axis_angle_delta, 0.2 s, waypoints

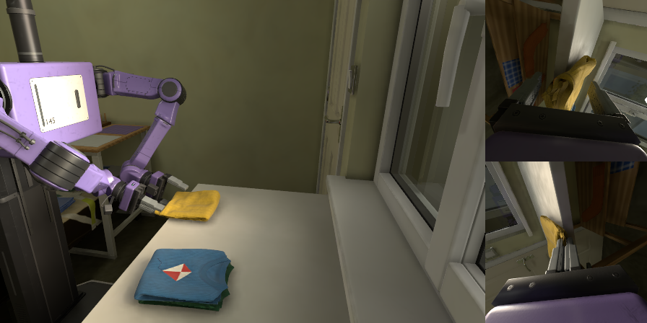R 398 25 777, 90 9 -42, -42 0 -91, 5. L 426 133 770, 92 -8 -38, 38 0 93, 90. Base. Camera 839 -786 1258, -18 93 -33, 98 20 1

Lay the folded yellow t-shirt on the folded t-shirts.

right position: 0.0 0.0 0.0; rotation: 0.66 0.73 0.18 0.2; gripper: 0.3
left position: 0.4 0.1 1.6; rotation: 0.03 1.00 0.02 0.6
base: 0.0 0.0 0.0
